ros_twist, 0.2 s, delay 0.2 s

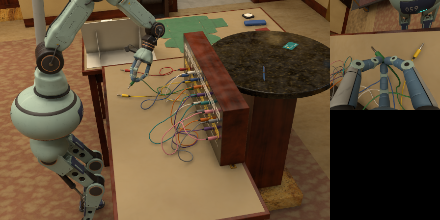R 344 -42 140, -50 -44 -74, 29 72 -63, 6, tips 0 -15 146, 8 1 145, -8 1 145. Base. Camera 234 -1628 1085, 12 80 -58, 98 -18 -4

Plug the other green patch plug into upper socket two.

twist: {linear: {x: 0.069, y: 0.051, z: 0.060}, angular: {x: 0.00, y: 0.38, z: 1.44}}
gripper: {position: 0.000}
thumb: {thumb_x: 0.000, thumb_y: 0.000, thumb_z: 0.000}
index: {index_x: 0.000, index_y: 0.000, index_z: 0.000}
middle: {middle_x: 0.000, middle_y: 0.000, middle_z: 0.000}
cmd_vel: {linear: {x: 0.000, y: 0.000}, angular: {z: 0.00}}
